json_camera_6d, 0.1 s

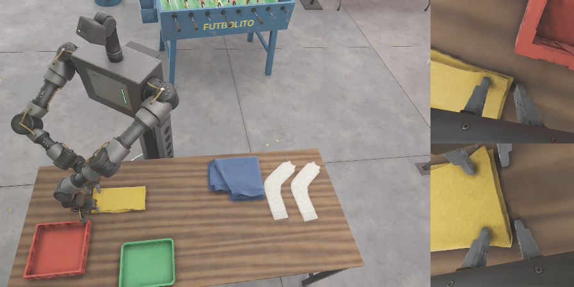R -657 260 1494, 8 75 65, -99 13 -4, 39. L -643 344 1438, 2 42 91, -99 13 -4, 39. Base. Camera 2239, 8 -57 -82
{"right": {"position": [-0.657, 0.260, 1.494], "rotation": [0.117, 0.646, -0.755, -0.990, 0.133, -0.040], "gripper": 0.039}, "left": {"position": [-0.643, 0.344, 1.438], "rotation": [0.136, 0.897, -0.421, -0.990, 0.134, -0.035], "gripper": 0.039}, "base": [0.000, 0.000, 0.000]}

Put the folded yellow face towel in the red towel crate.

{"right": {"position": [-0.657, 0.262, 1.497], "rotation": [0.115, 0.647, -0.754, -0.990, 0.136, -0.034], "gripper": 0.038}, "left": {"position": [-0.642, 0.346, 1.440], "rotation": [0.137, 0.897, -0.419, -0.990, 0.136, -0.033], "gripper": 0.039}, "base": [0.000, 0.000, 0.000]}
